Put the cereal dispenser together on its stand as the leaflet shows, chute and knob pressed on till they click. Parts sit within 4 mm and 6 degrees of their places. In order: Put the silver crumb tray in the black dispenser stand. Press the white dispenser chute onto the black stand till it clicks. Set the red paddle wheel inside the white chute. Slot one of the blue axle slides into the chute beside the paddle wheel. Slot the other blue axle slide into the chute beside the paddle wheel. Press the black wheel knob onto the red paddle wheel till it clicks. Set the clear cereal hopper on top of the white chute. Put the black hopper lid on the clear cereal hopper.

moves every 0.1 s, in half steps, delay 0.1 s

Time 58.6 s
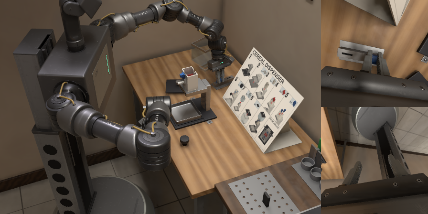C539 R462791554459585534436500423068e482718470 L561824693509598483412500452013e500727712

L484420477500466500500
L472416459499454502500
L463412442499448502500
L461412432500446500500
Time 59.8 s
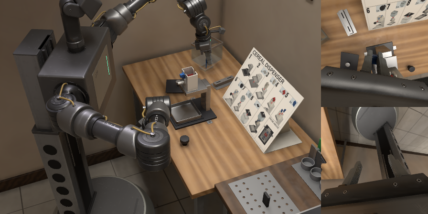C539 R462791554459585534436500423068e482718470 L542772660522598500496501400013e494693711

L440442433499448502500e497412429
L448466446499456502500e499438438
L463486461499468502500e503464455
L479500479499480502500e506488476
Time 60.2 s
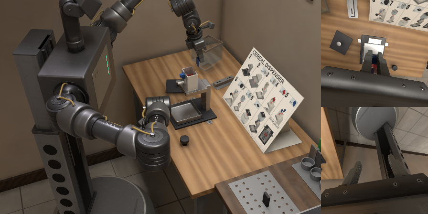C539 R462791554459585534436500423068e482718470 L531762648521598507528501404013e493676698

hold
hold
hold
hold
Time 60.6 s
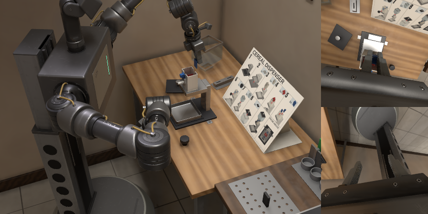C539 R462791554459585534436500423068e482718470 L530762647520598508534501406013e494674695

L500512500
L502526501497502501500
L499536502
L497538501
